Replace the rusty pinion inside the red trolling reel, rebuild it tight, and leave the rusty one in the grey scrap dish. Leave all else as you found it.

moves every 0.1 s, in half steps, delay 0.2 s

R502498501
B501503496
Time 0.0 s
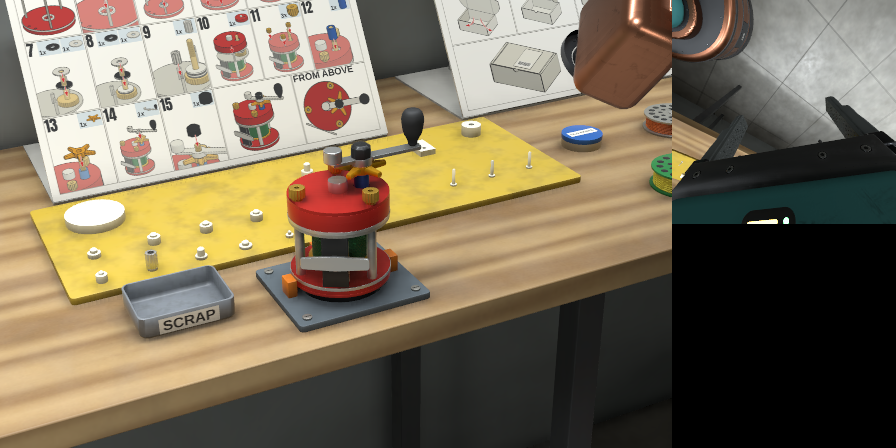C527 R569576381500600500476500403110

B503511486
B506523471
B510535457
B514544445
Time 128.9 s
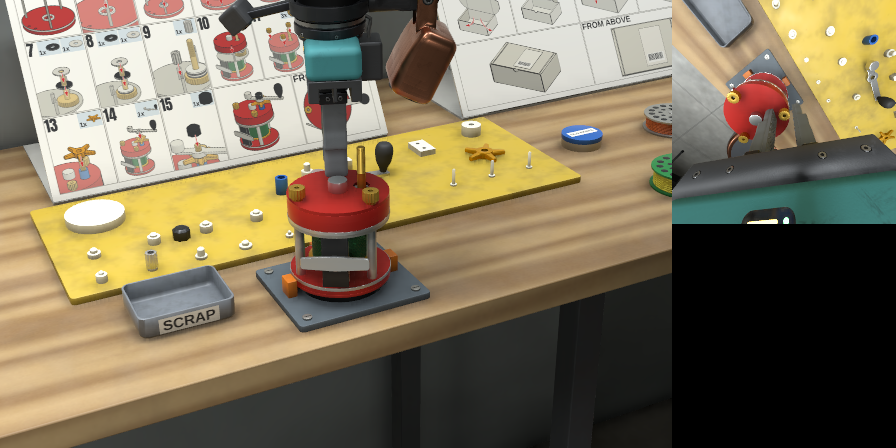C527 R496602479500600500494500600024

R504498500500408500500
R502496500500368500500
R502496500500352500500
R503496499500348500500
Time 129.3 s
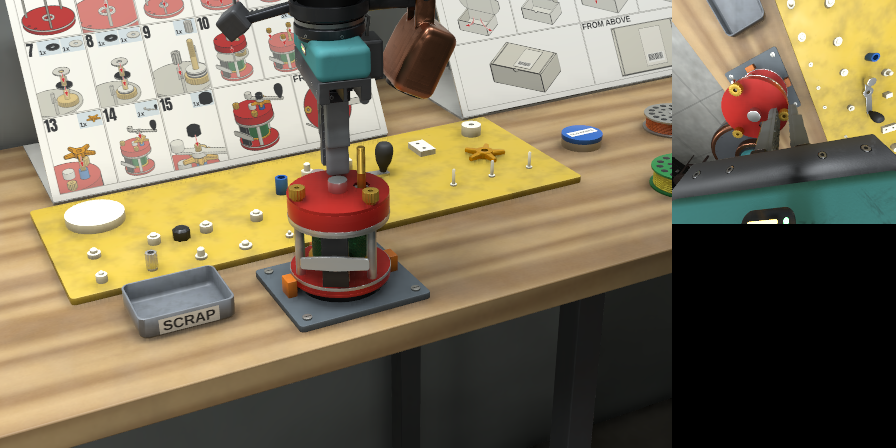C527 R496602479500600500451500587014

R503496500500346500500
R503496500500344500505
R503496501500344500500
R503496501500344500500
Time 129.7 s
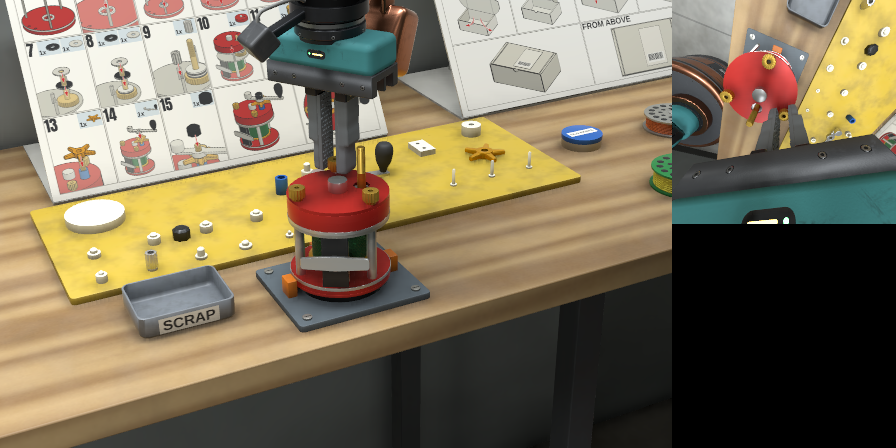C527 R496602479500600500406500534014

R502496502500344500500
R502496500500344500500
R502496501500344500500
R502496501500344500500
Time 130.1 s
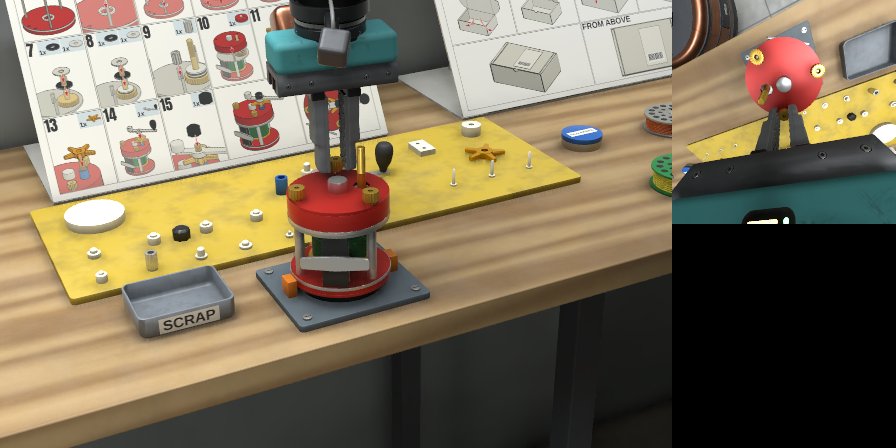C527 R496602479500600500412500453014

R502496501500344500500
R501496502498346501500
R500496500498346501500
R502496499498346501500
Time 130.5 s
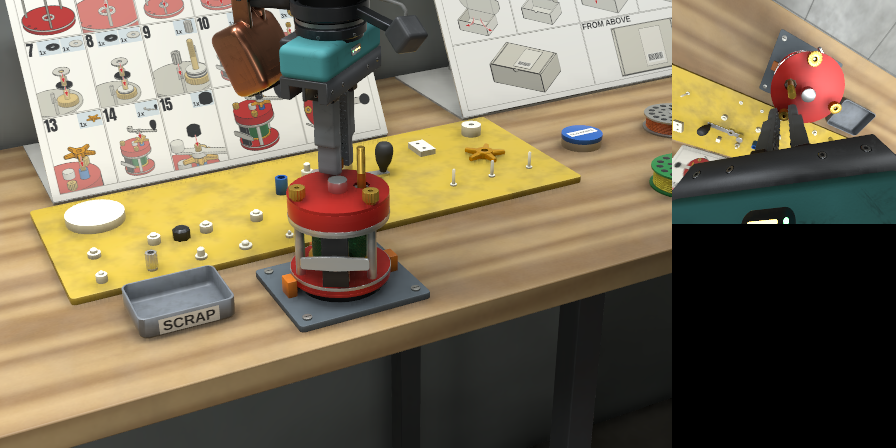C527 R496602479500600500485500401014

R502496500500344500500
R502496500500344500500
R500496500500344500500
R501496498500344500500
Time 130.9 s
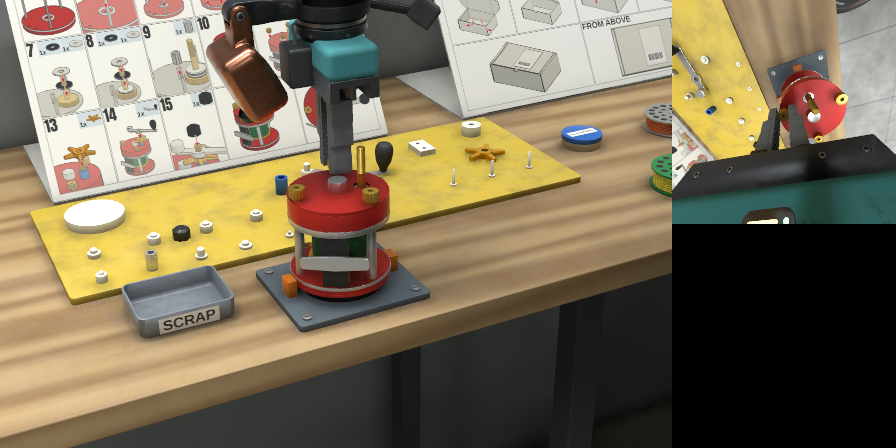C527 R496602479500600500562500422014

R501496499500344500500
R502496499500344500500
R502496499500344500500
R502496500500344500500
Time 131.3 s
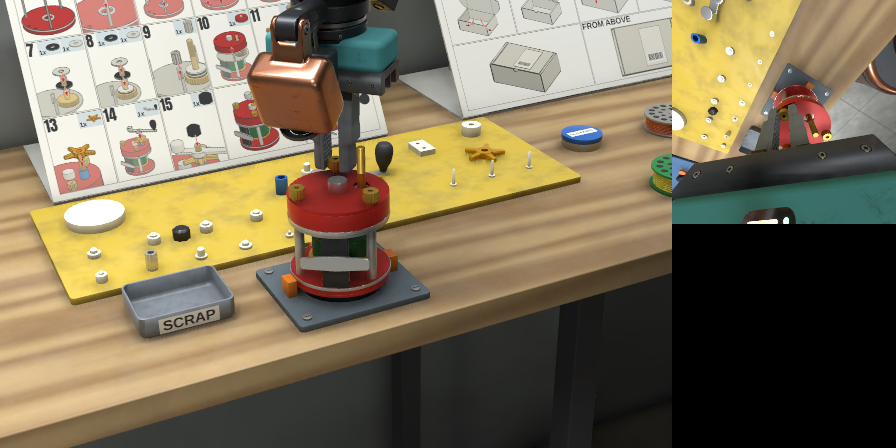C527 R496602479500600500600500493014

R502496498500352500500
R502496499500390500500
R503496499500442500510
R503498499500518500500
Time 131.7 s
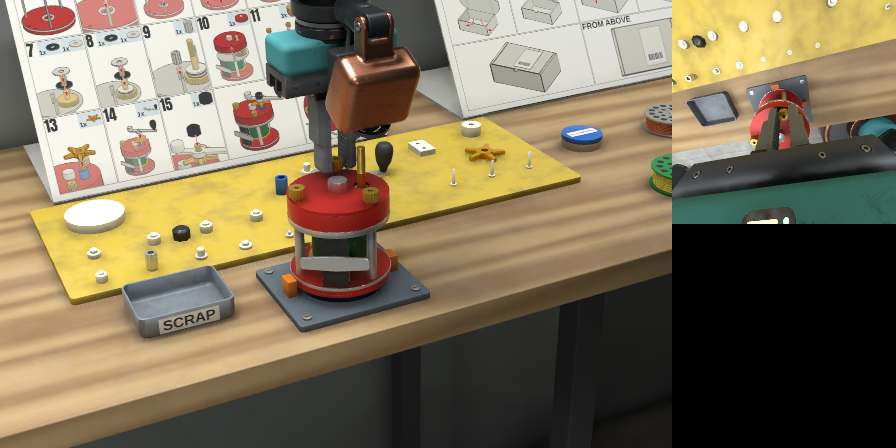C527 R496602479500600500582500557014

R503498500500580500500
R503498500500624500500
R503498499500644500500
R503496499500650500500
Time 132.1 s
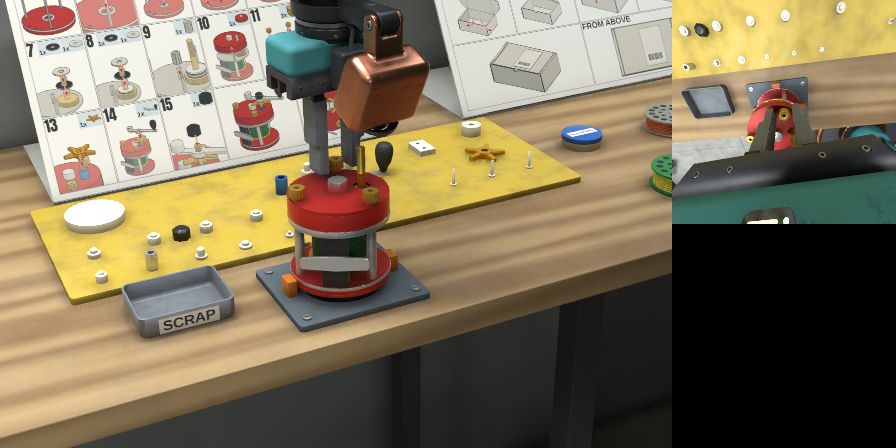C527 R496602479500600500596500528024

R502498500500652500500
R502498500500654500500
R502498502500654502500
R503496501501654502500
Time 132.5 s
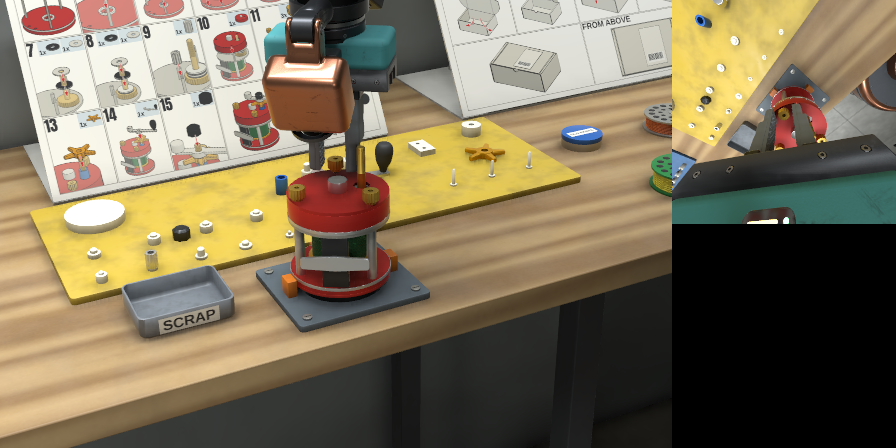C527 R496602479501600500591500459024

R503496500501652502500
R503496500500652500500
R503498499500652500500
R503498499500654500500
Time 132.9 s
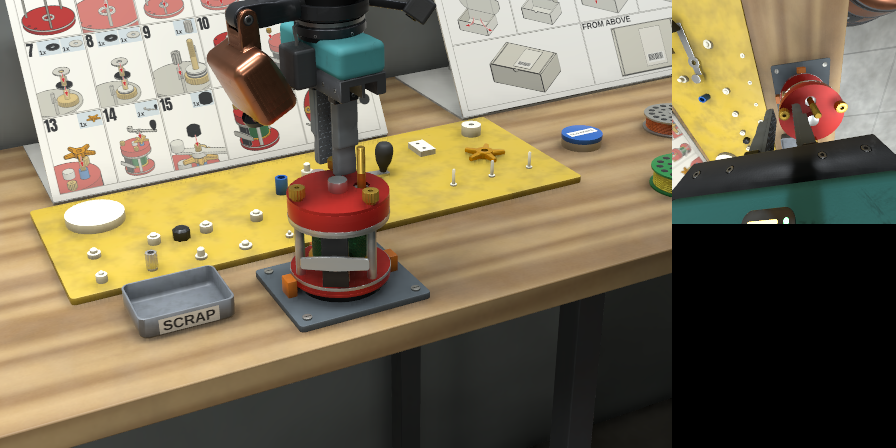C527 R496602479500600500532500405024

R502498500500654502500
R502496500502654502500
R502496499502654501500
R502496499500652500500
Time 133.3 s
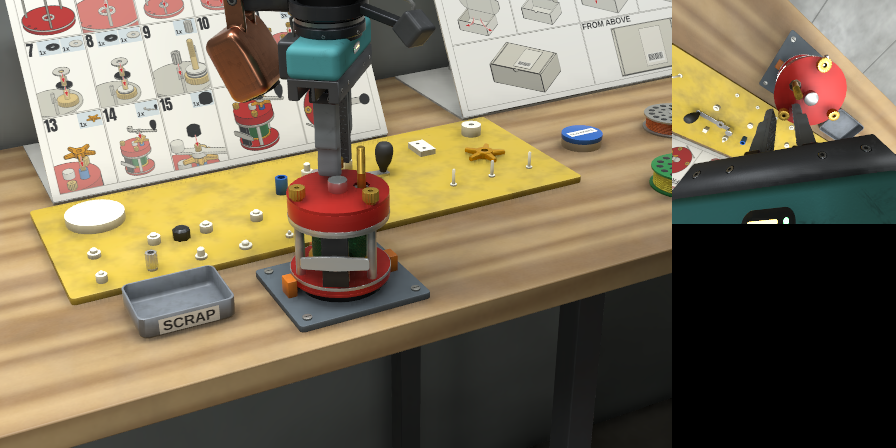C527 R496602479500600500453500412024

R503498500500652500500
R503498500500652500500
R503498499500654500500
R502498499500654500500
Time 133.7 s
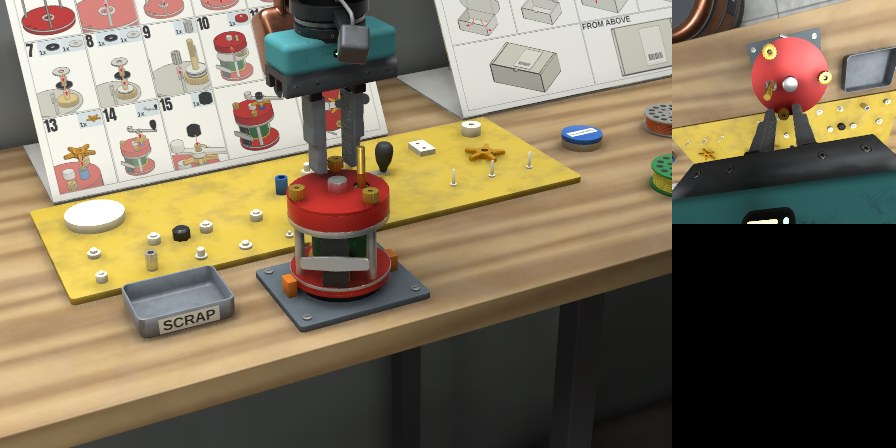C527 R496602479500600500401500483024

R502498500500654500500
R502498500500654500500
R503496501500652500500
R503496501500652500500
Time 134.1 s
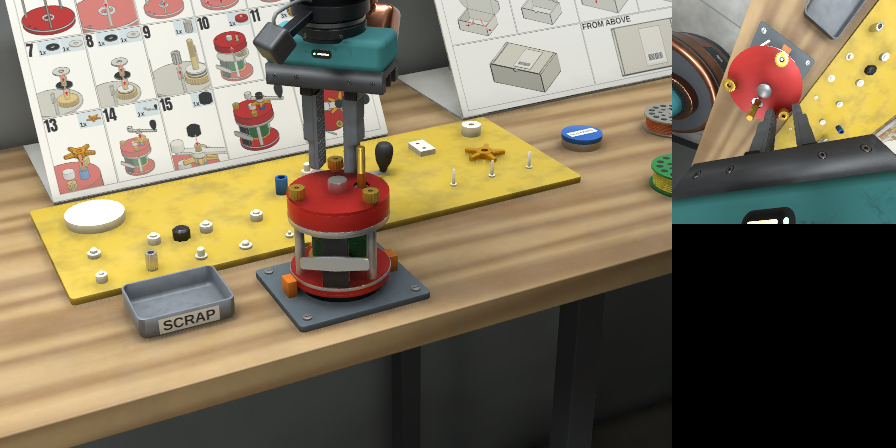C527 R496602479500600500415500552024

R503496500500652500500
R503498500500626500500
R503498499500582500485
R502498500500512500500
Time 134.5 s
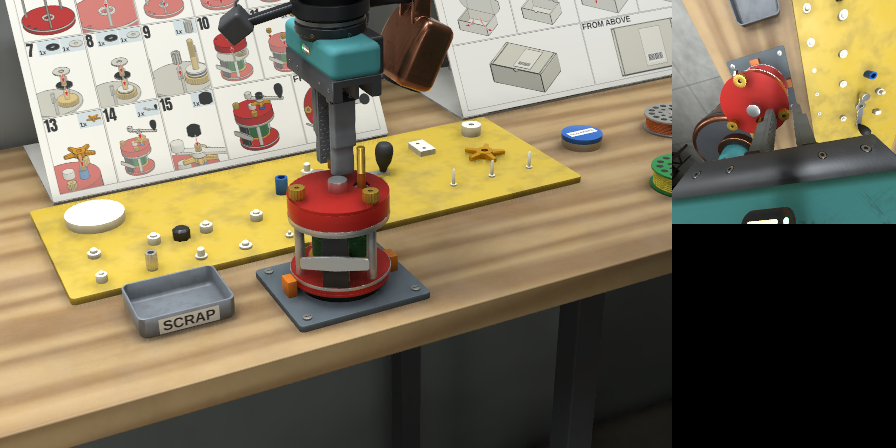C527 R496602479500600500477500597024

R502498500500440500500
R502498500500388500500
R502498500500360500500
R502498501500350500505
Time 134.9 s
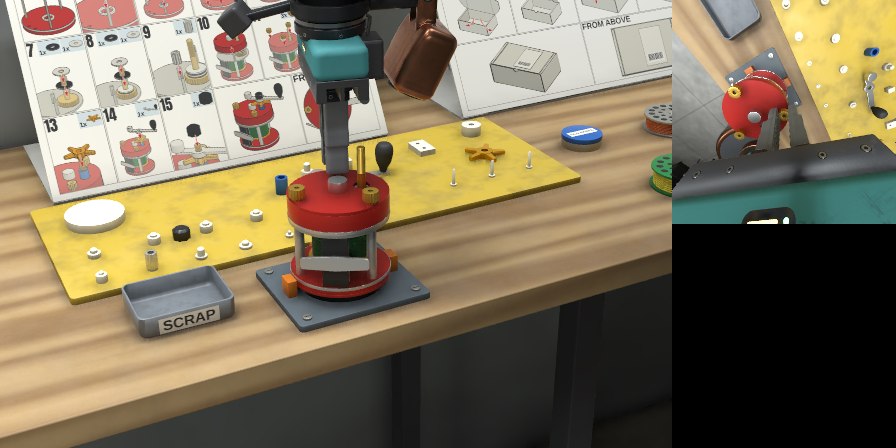C527 R496602479500600500458500591013

R503498499500346500500
R503498500500344500500
R503498500500344500500
R503498501500344500500
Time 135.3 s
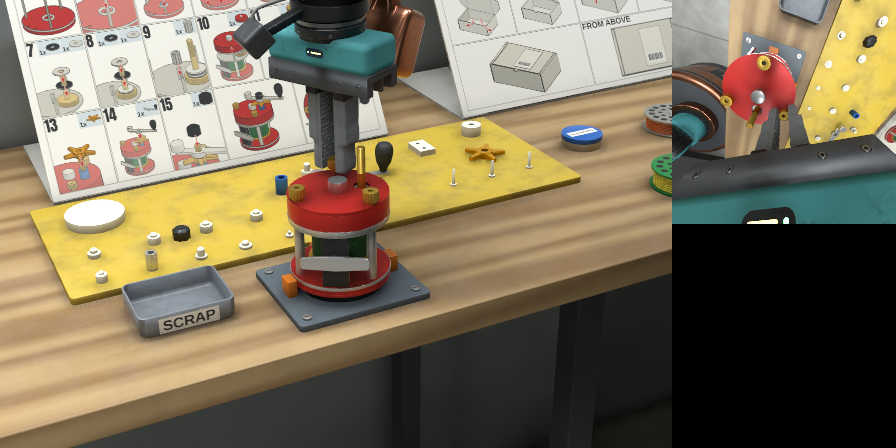C527 R496602479500600500409500541014

R502498500500344500500
R502498500500344500500
R502498500500344500500
R502498501500344500500
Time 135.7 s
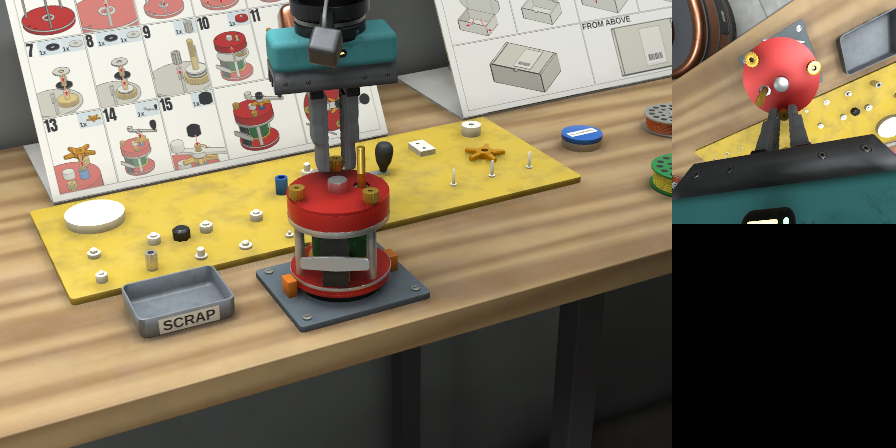C527 R496602479500600500408500461014

R502498501499344502500
R501498501499346501500
R502498499498346501500
R502498499500344500500
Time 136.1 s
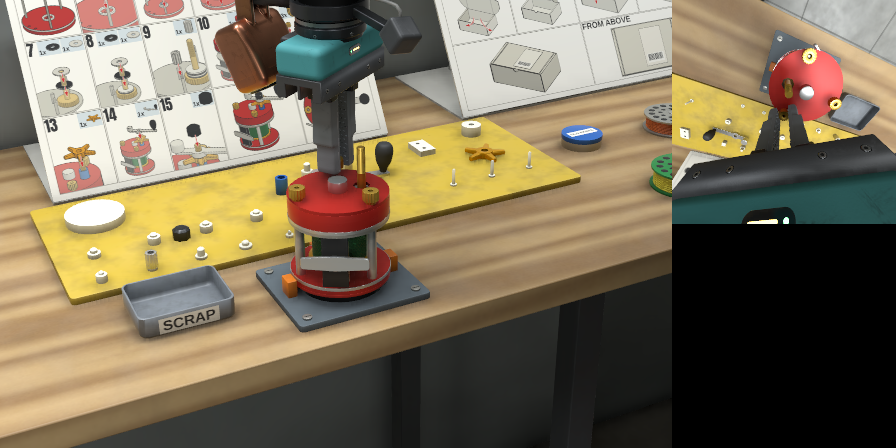C527 R496602479500600500467500406014

R502498500500344500500
R502498500500344500500
R502498501500344500500
R502498501500344500500
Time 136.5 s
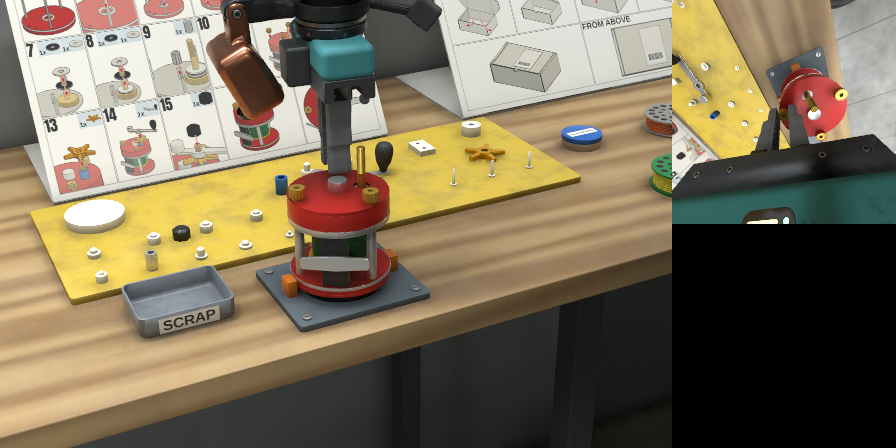C527 R496602479500600500547500412014

R501498498500344500500
R502496499500344500500
R502494499500344500500
R502492499499344498500
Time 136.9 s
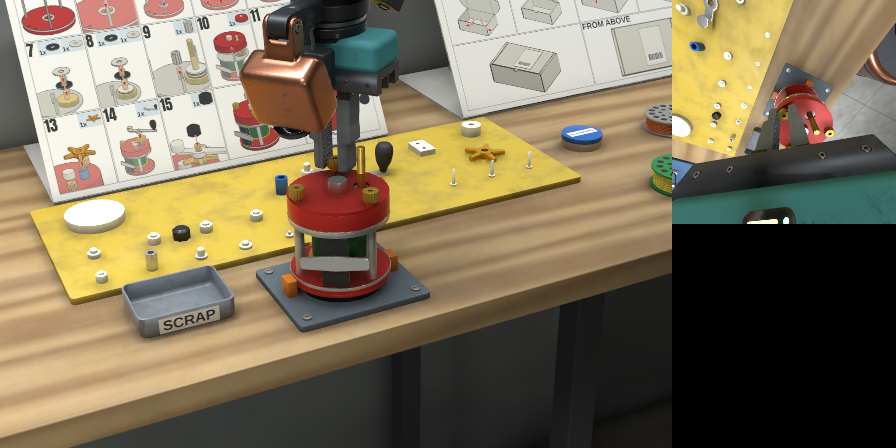C527 R496602479500600500597500475014

R502490500500346498500
R502490500500374500500
R502492501500418500500
R503494499
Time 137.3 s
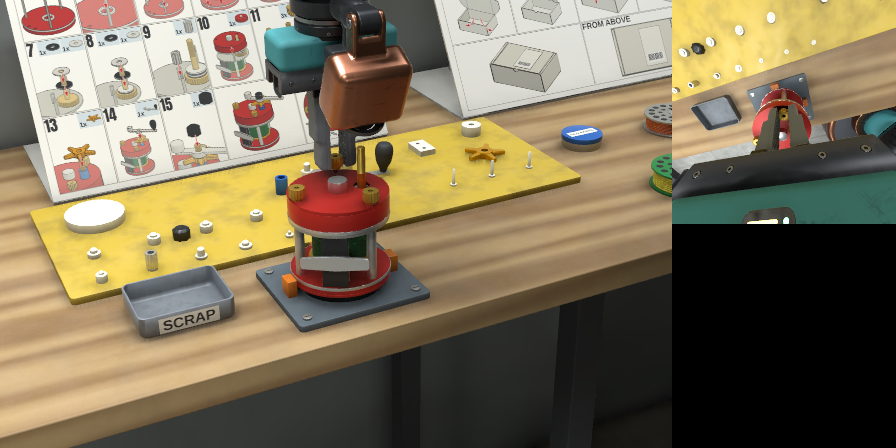C527 R496601479500600500582500558014

hold
hold
hold
R503494500
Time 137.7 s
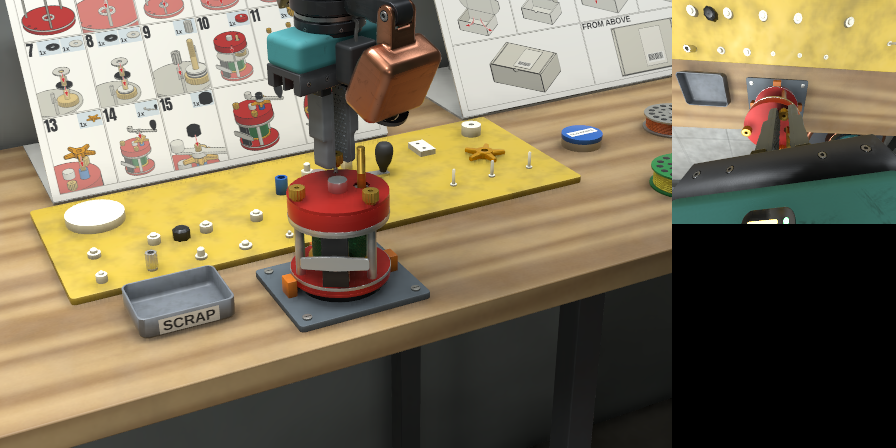C527 R496601479500600500575500566014

R503480500
R503462503500504500500
R511444515500522500500
R522438535500544500500
R541450569500576500500
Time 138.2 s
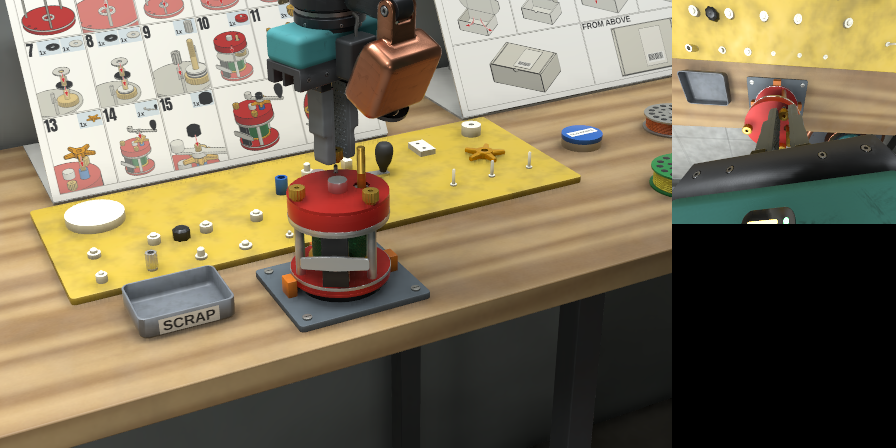C527 R496598479500600500575500566014

R558466600500602500500
R570484624500622500500
R577498635500630500500
R578516636502634500500
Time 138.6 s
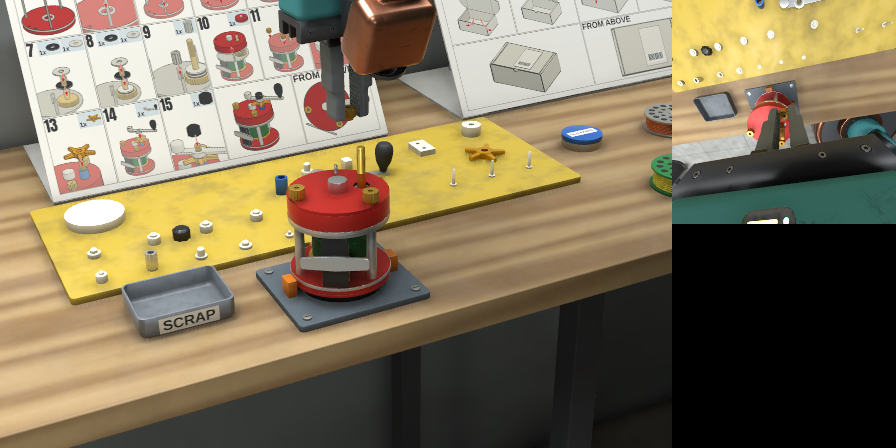C527 R502591490500600500595500532014

R577538631502636500500
R568570613502636500500
R556598593502634499500
R539616565502620499500
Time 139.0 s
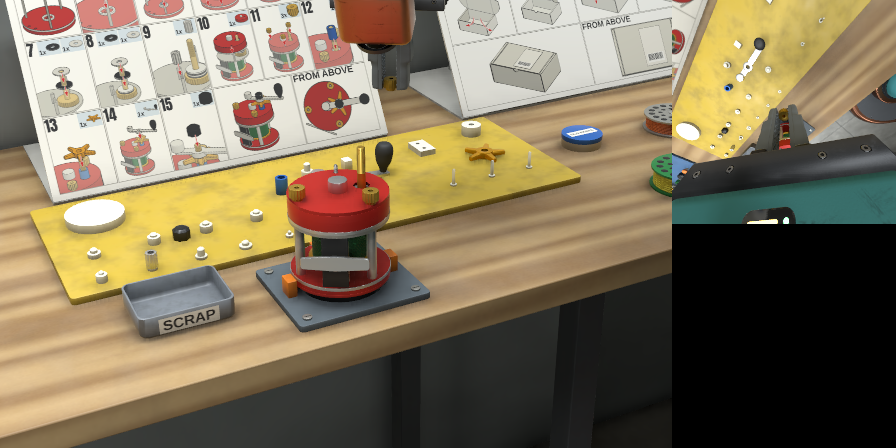C527 R514595513500600499588500453014

R525620541502602499500
R514604521501568501500
R507580507502538501500
R504548500
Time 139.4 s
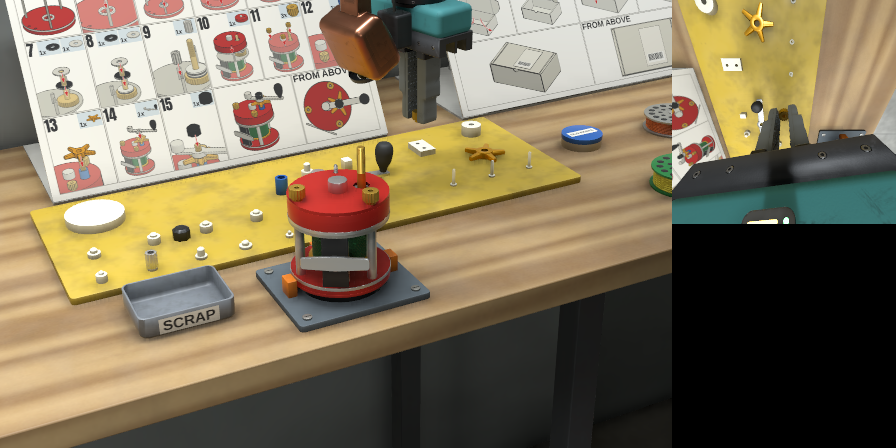C527 R519613521500600500548499412014

hold
hold
hold
hold
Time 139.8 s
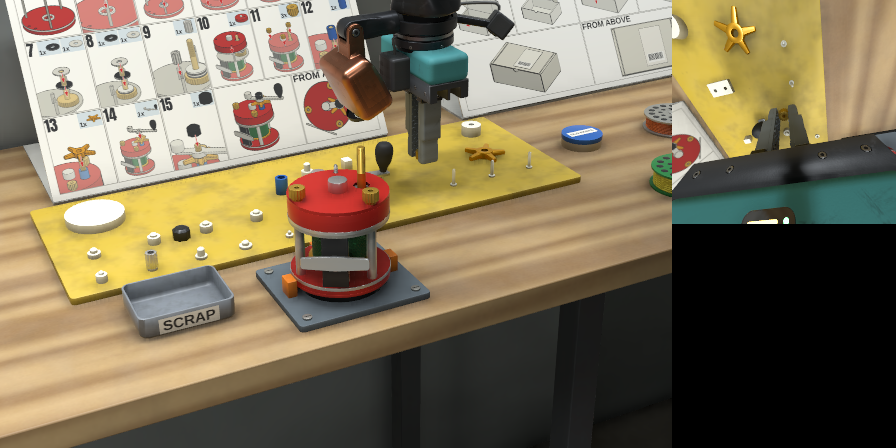C527 R520619522500600500542500409014

hold
R501508498
R503520499
R503528499
R502530501
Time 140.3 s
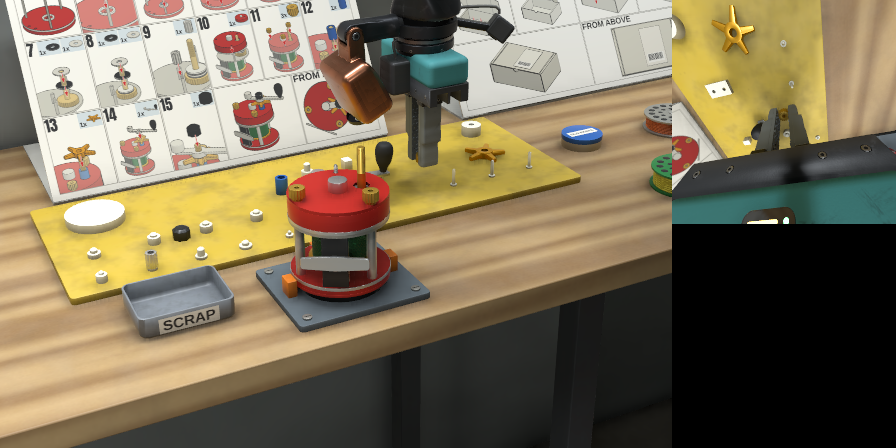C527 R520621521500600500542500409014

R502526501
R502520501
R503512499
R501506498500500500513
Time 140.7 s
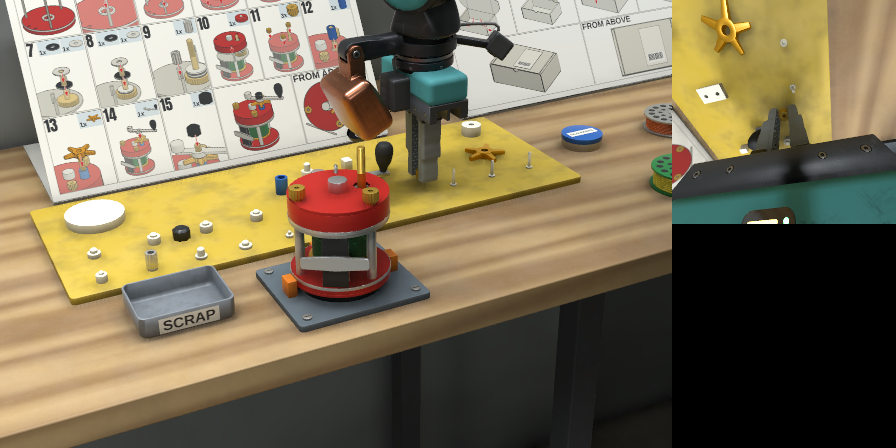C527 R520626522500600500542500409014

hold
hold
hold
hold
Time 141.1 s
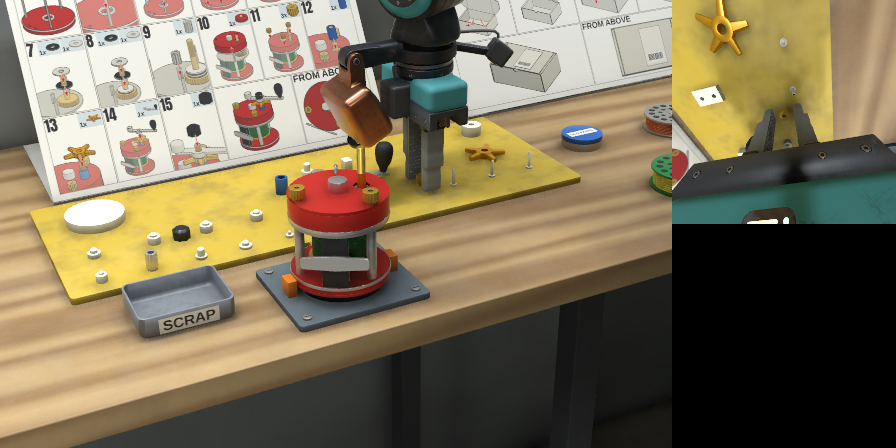C527 R519626522500600500542500409027

hold
R503474499
R503450499
R501420498
R499402493500508500497
R493392486500544500500
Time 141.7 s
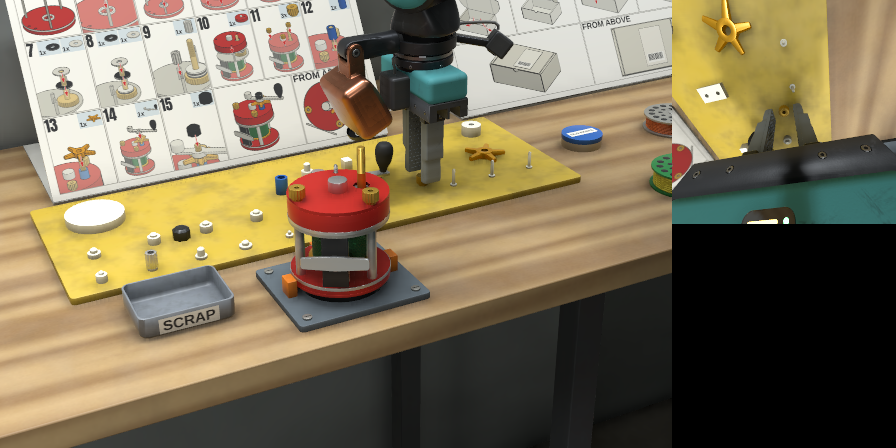C527 R520621521500600500542500409027

R488392474500586500500
R479398461500620500500
R472406449500636500500
R466422436500638500500
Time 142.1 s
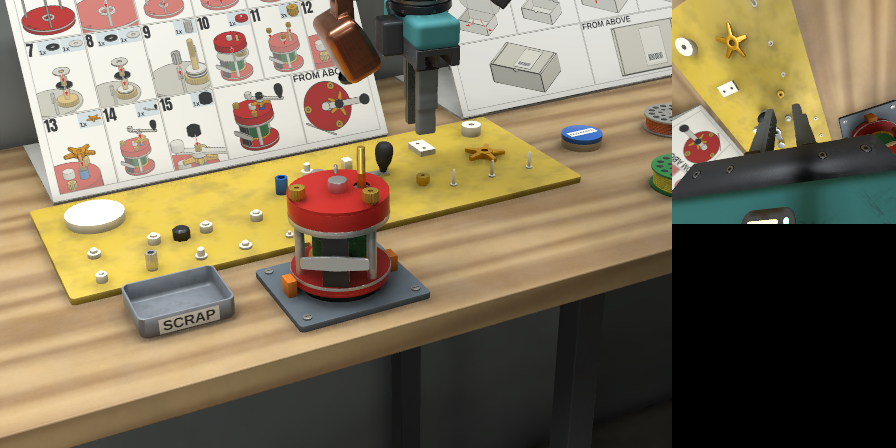C527 R517603518500600500501500400024

R462436427500638500500
R457450421500638500500
R455464417500638500500
R453474413500636500500
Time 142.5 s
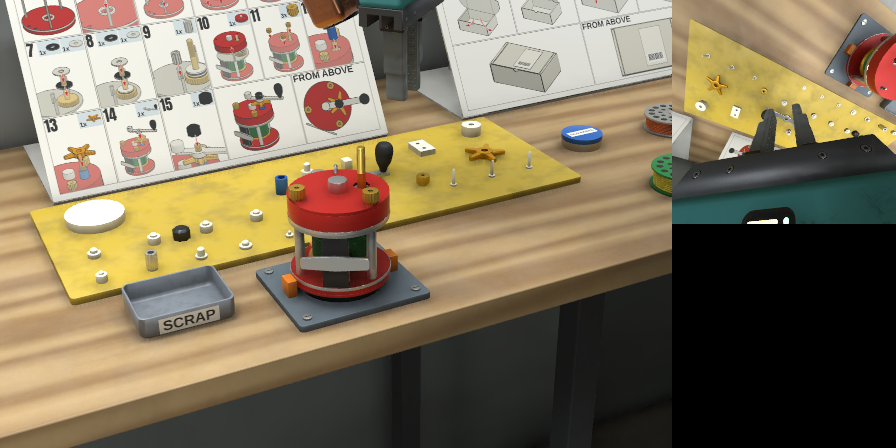C527 R512594508500600500441500420024

R453482412500636500500
R451488409500636500500
R453494409499636502500
R452496410500636502500
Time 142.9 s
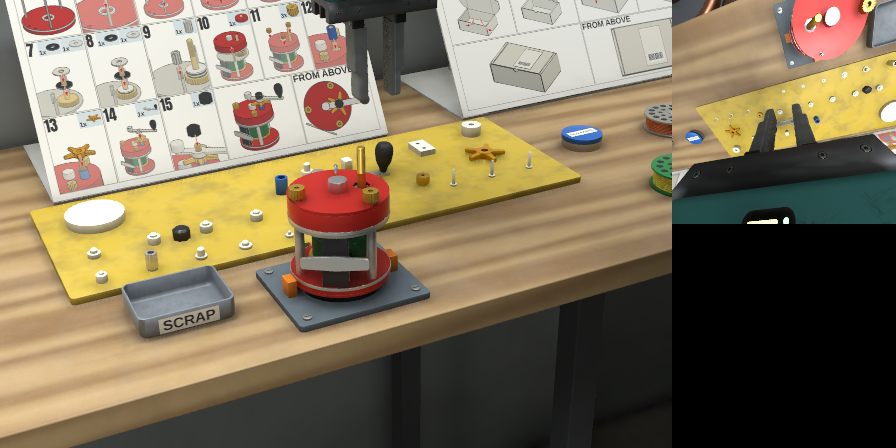C527 R504591495500600500402500479024

R452498411500636502500
R452498410500636500500
R452498409500636500500
R452500410500636500500
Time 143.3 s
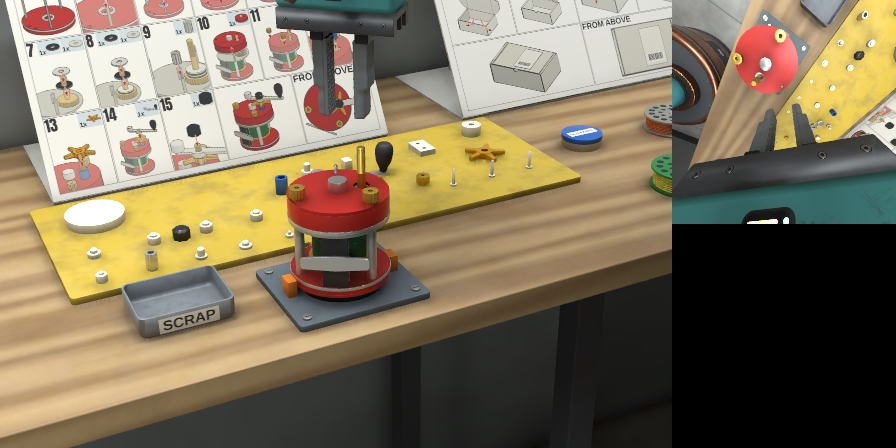C527 R496591480500600501418500557024

R454502413498632501500
R463516432499608502500
R476528454499578502500
R490526477498546499500
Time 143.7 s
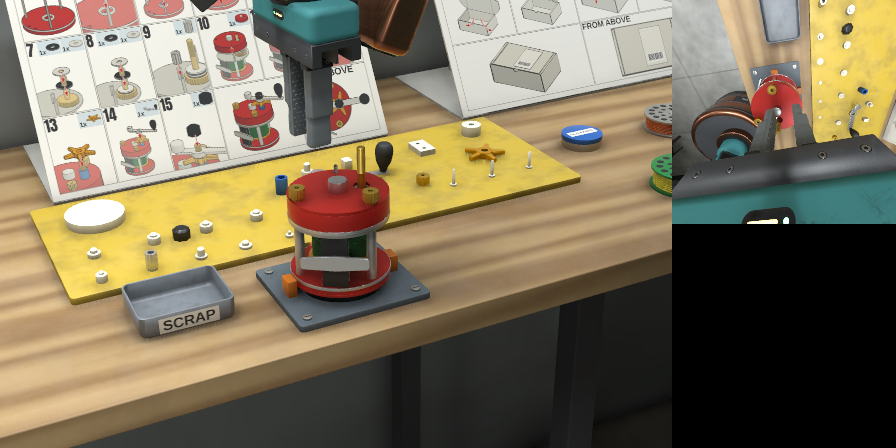C527 R489592468500600501465499594024

R497516489
hold
hold
hold
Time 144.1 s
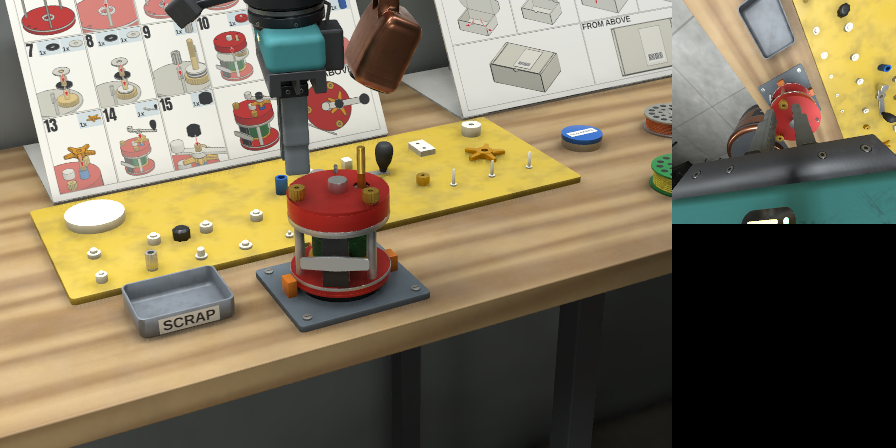C527 R487595465501600500484500599024

hold
R502516500
R504534501500500502500
R504542501
R504538501
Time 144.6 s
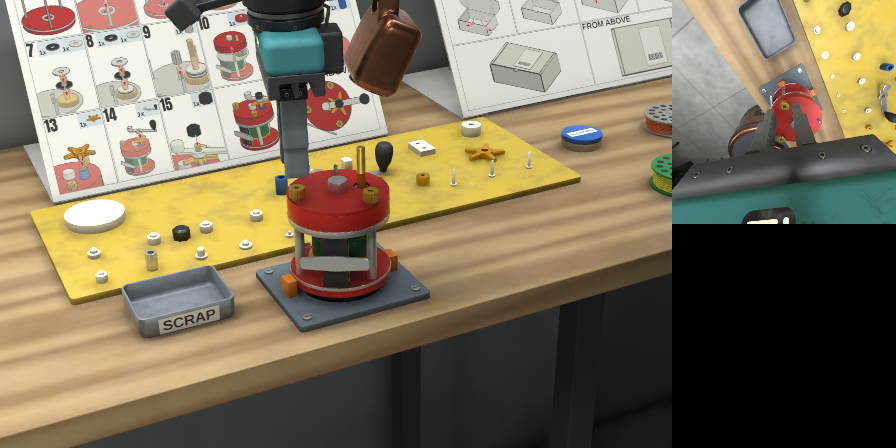C527 R487597465500600500484500599024

R502522500
hold
hold
hold
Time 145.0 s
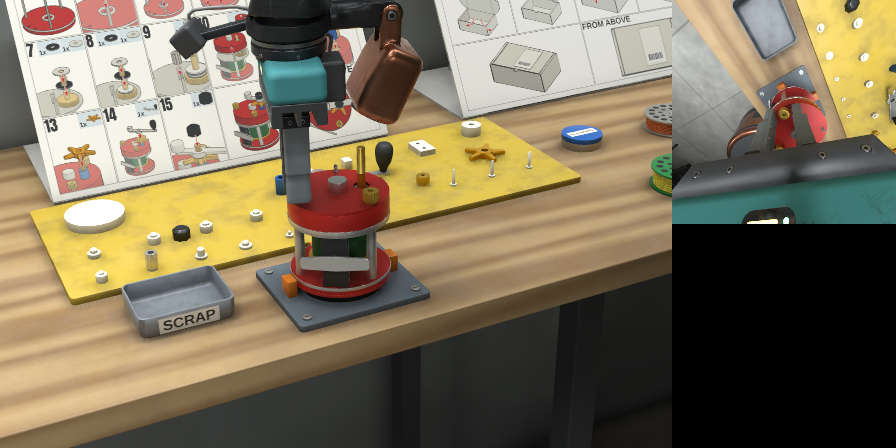C527 R487602465500600500484500599024

R504498501502500500483
hold
hold
R502498500500500500500
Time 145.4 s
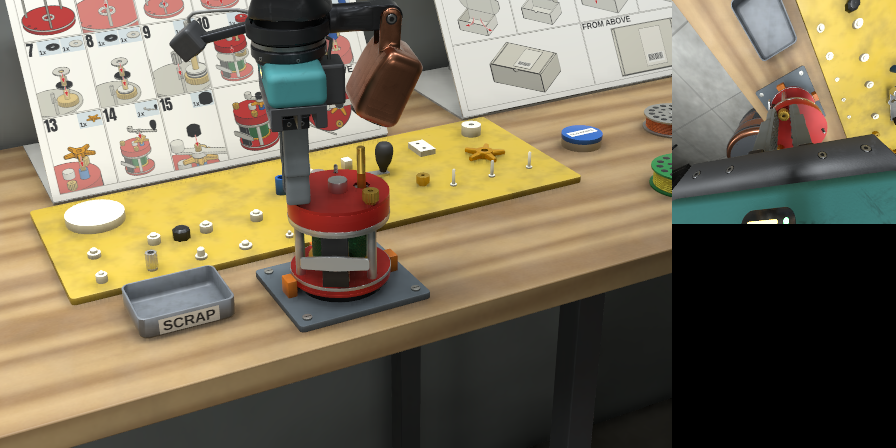C527 R487603465500600500484500599014

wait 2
R502498500500454500500
R502498500500408500500
R502498500500368500500
R502498501500352500500
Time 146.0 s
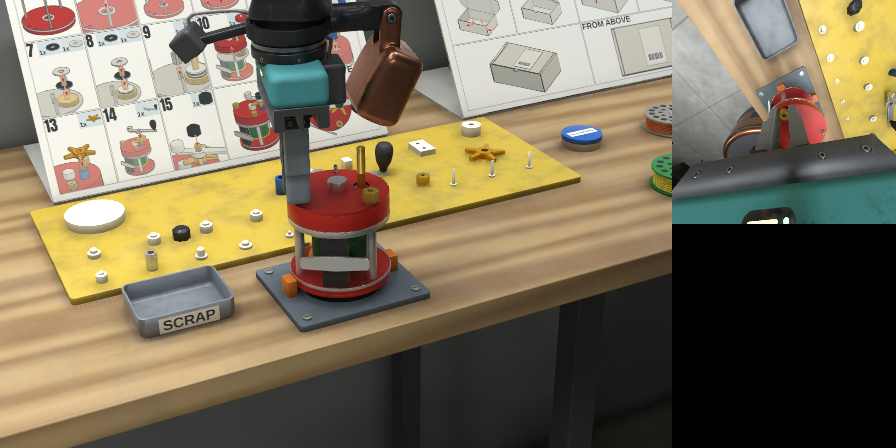C527 R487603465500600500468500595013

R503498499500348500500
R503498500500346500500
R503498500500344500500
R503498501500344500500
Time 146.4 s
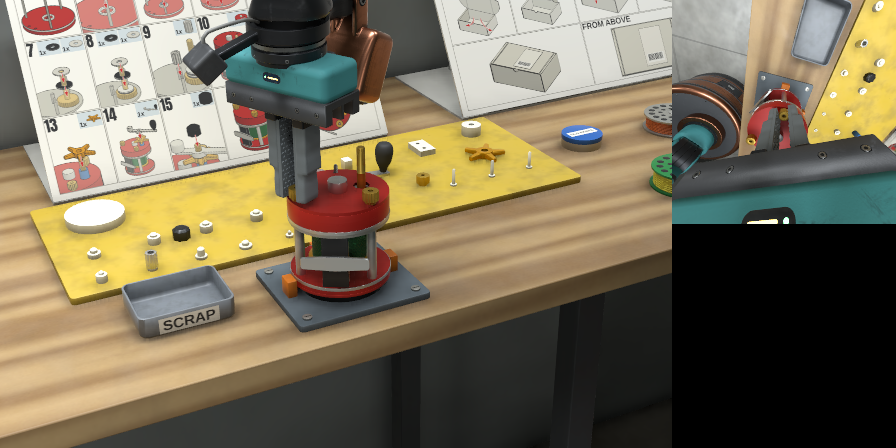C527 R487603465500600500406500534013

R502498501500344500500
R502498500500344500500
R502498500500344500500
R502498501500344500500
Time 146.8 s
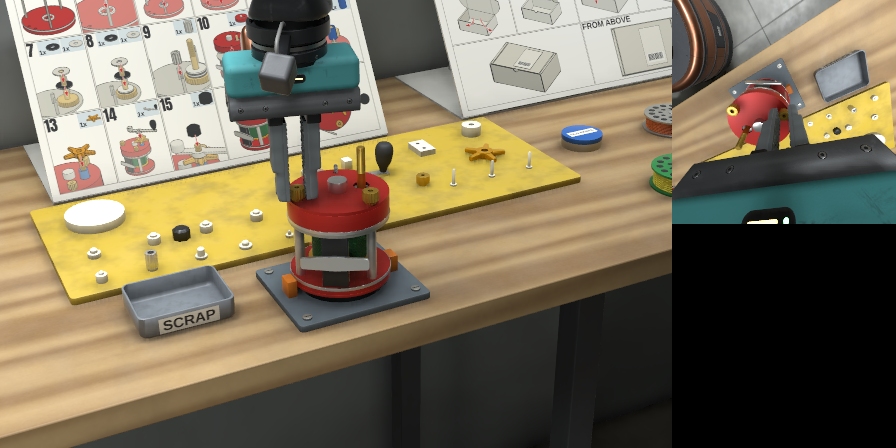C527 R488603465500600500407500463013

R502498501500344500500
R501498501500344500500
R500498500500346500500
R502498499500346500500
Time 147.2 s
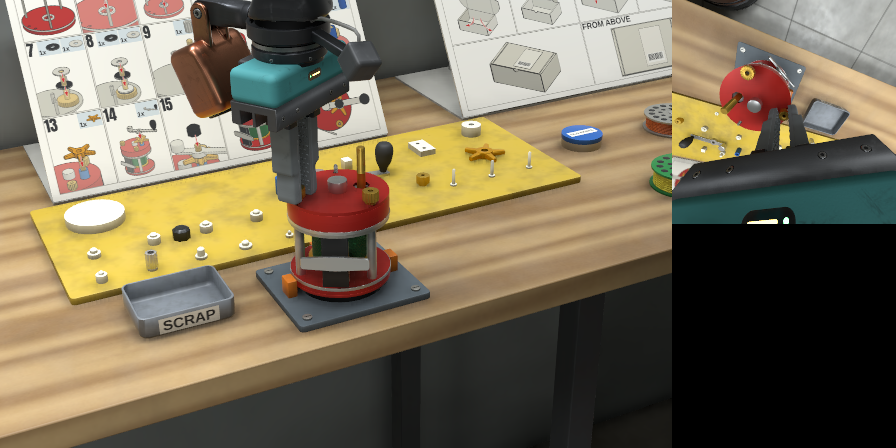C527 R488602465500600500475500403013

R502498500500346500500
R502498500500344500500
R502498501500344500500
R500498500500344500500
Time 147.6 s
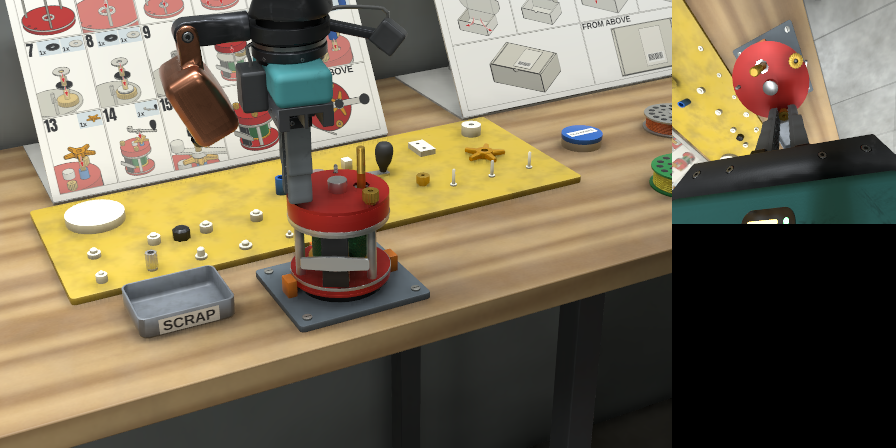C527 R488602465500600500544500410013

R501498498500344500500
R502498499500344500500
R502498499500344500500
R502498499500344500500
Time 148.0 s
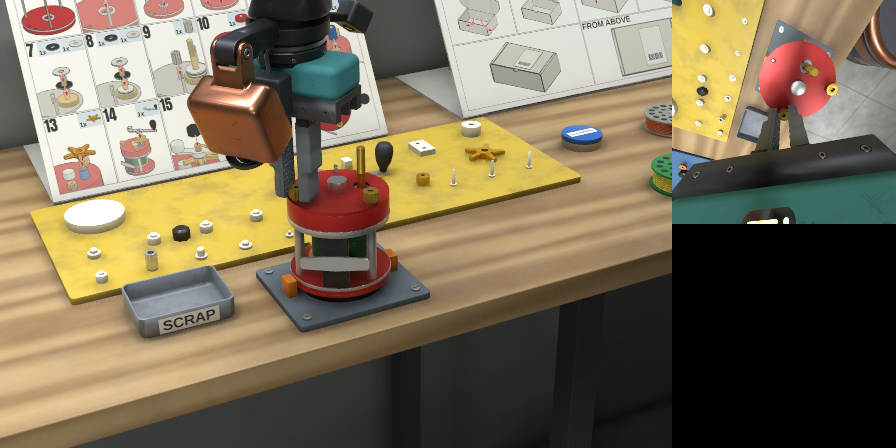C527 R488602465500600500598500482013

R502498500500344500500
R502498498500352500500
R503498499500390500500
R503498499500442500510
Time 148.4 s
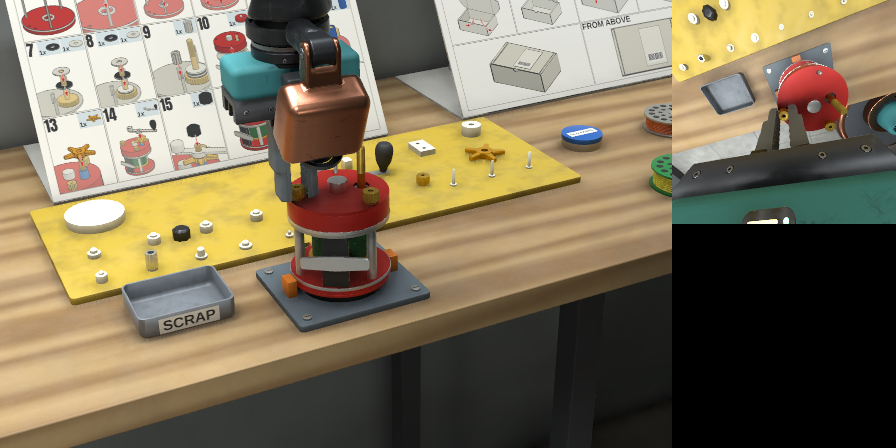C527 R487602465500600500586500552013

R503498500500518500500
R503498500500580500500
R503496500500624500500
R503496500500644500500
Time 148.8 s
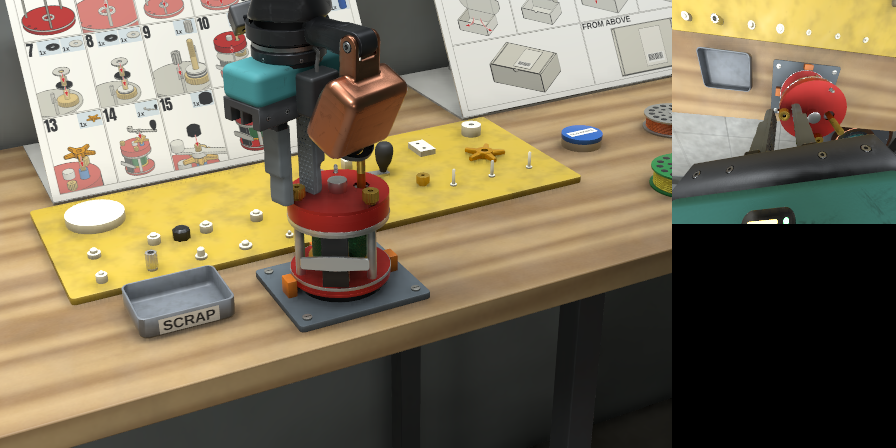C527 R487603465500600501584500554023

R503496499500650500500
R502498501499652502500
R502498500500654502500
R502498500500654502500
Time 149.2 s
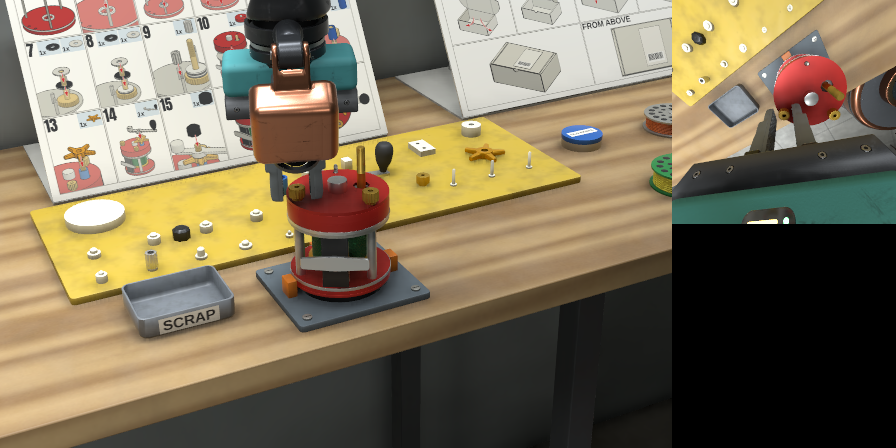C527 R487603465501600500598499478023

R502496499500654500500
R503496501500652500500
R503496500500652500500
R503498500502652501500
